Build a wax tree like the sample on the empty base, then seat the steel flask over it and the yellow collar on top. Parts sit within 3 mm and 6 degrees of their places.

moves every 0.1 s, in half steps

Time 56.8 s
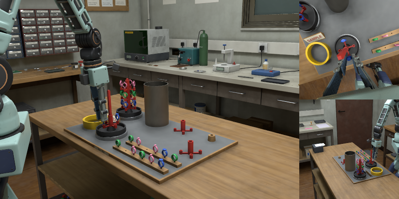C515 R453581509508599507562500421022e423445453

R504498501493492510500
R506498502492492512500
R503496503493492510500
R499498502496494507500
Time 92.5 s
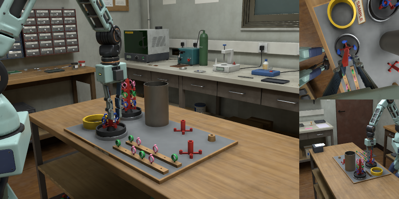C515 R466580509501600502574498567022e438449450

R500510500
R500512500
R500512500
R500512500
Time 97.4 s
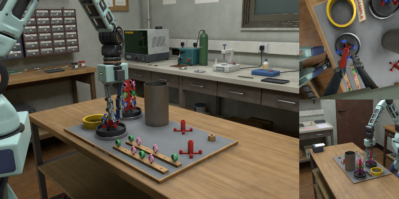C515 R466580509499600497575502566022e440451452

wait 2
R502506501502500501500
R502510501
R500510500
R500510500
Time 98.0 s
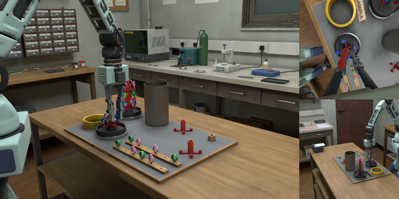C515 R466582509499600498575502566022e440451452

R500508500
R500506500
R500504500
hold
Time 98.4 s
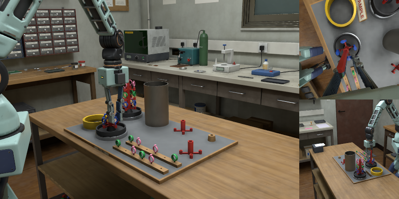C515 R466583509499600498575502566022e441452453

R500502500
hold
hold
hold
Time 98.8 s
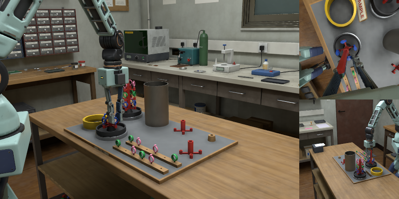C515 R466583509499600498575502566022e441452453

hold
hold
hold
hold
R500500500500500500513
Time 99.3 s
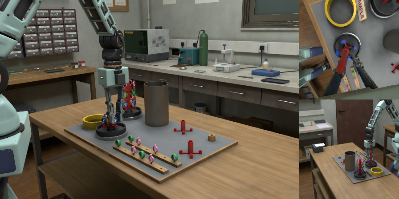C515 R466583509499600498575502566022e441452453

hold
hold
hold
hold
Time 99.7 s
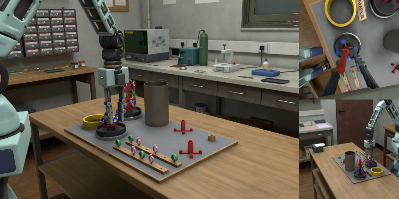C515 R466583509499600498575502566035e441452453

hold
hold
hold
hold
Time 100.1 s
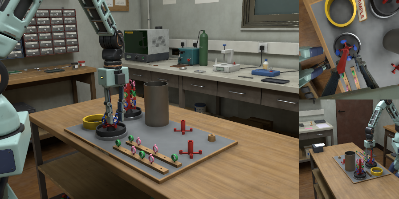C515 R466583509499600498575502566035e441452453

hold
hold
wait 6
R500486500
R502472499
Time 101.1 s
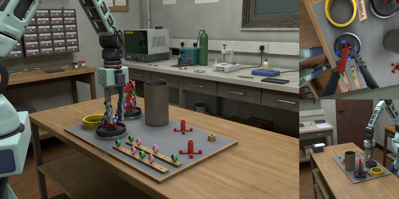C515 R466582509499600498575502566035e441452452

R510466486
R523468473500498500500
R542480465500494500500
R559494464500488500500e513502483
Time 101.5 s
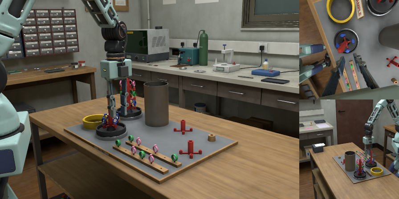C515 R471576504500600498574502568035e439449447

R585504482500482500500
R603508506502478501500
R611508526502476501500
R610508536501476498500
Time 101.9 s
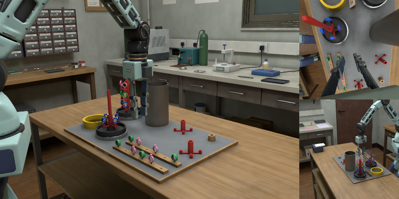C515 R492577504499600499562501578035e450456447

R609508541501476496500
R609508541502476499500
R609506541502476499500
R601508539503480497500
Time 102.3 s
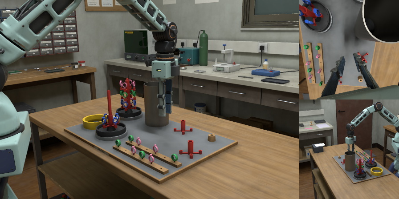C515 R515578513499600500547501588035e465471453

R581514535503486497500
R563520527501492498500
R537522515501496498500
R514520508
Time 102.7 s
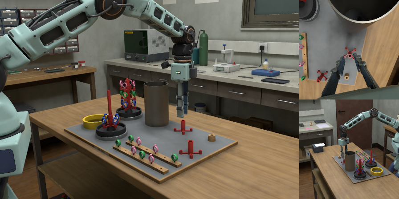C515 R529582519499600500541500591035e472484458

R503510503
R499504502
hold
hold
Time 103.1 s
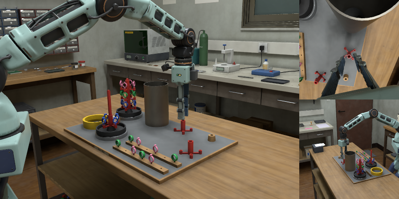C515 R530584519500600501541499591035e472485458

hold
hold
hold
R500514500
R500528500
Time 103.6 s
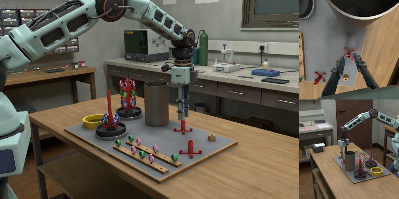C515 R530586519500600501541499591035e472485458

R500538500
R501536498
R501530498
R500518500
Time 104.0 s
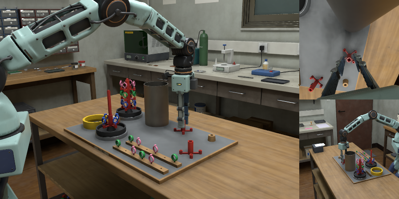C515 R530593519500600501541499591035e474489459

R500508500
hold
R500500500500500500482
R500500500
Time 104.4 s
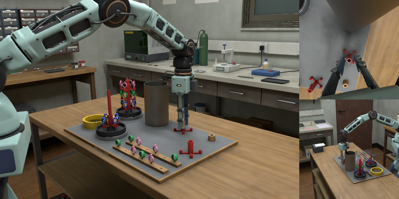C515 R530593519500600501541499591032e474489459

hold
hold
hold
R500500500500500500497
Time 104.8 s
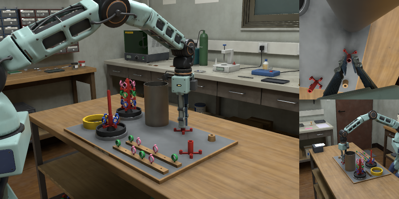C515 R530593519500600501541499591017e474489459

hold
R500500500500500500496
R500500500500500500509
R500498500
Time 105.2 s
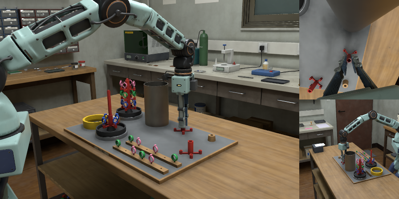C515 R530593519500600501541499591017e474489459

R498486499
R488470498500502500500
R461450497500508500500
R434434497500516500500
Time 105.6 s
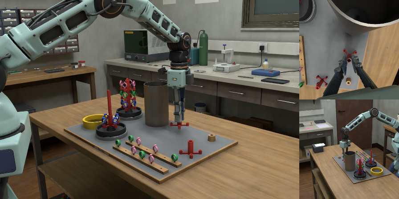C515 R524585519501600501544499590017e471483458

R411426496500526500500
R399424494499534502500
R395424493499538502500
R395424493499540504500
